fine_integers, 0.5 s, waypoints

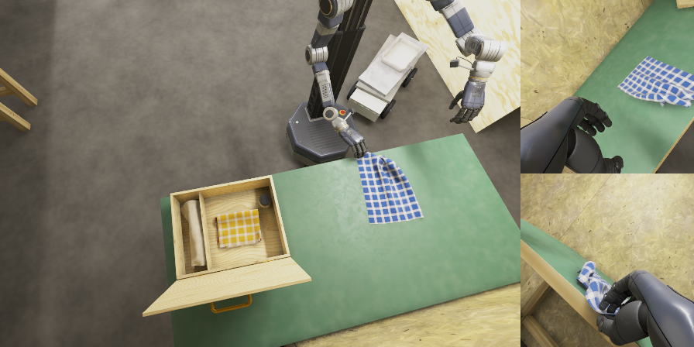R 526 -117 855, 63 27 -73, 67 28 68, 8, tips 15 36 123, 21 58 125, 4 60 125, -12 56 122, -28 58 110. L 554 168 1123, 0 0 -100, -94 33 0, 46, tips 15 -16 124, 21 -77 125, 4 -77 125, -13 -78 122, -28 -80 109. Base. Camera 1006 -730 2060, -38 9 -92, 24 97 0
52554,-11657,85463,14368,21620,8555,784,1539,3612,12332,2119,5841,12475,386,5950,12516,-1237,5584,12214,-2785,5807,10970,55434,16806,112302,18125,-25645,-37,4586,1483,-1634,12438,2092,-7715,12541,383,-7725,12542,-1274,-7779,12168,-2757,-7970,10946,0,0,0

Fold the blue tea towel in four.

52599,-11559,85577,14267,21511,8653,0,1678,5545,11705,1999,4804,12131,385,5319,12262,-1229,5381,12189,-2765,5543,10958,55419,16807,112315,18124,-25645,-32,4613,1495,-1613,12438,2088,-7765,12536,388,-7774,12535,-1271,-7832,12169,-2748,-7937,10942,6,1,0
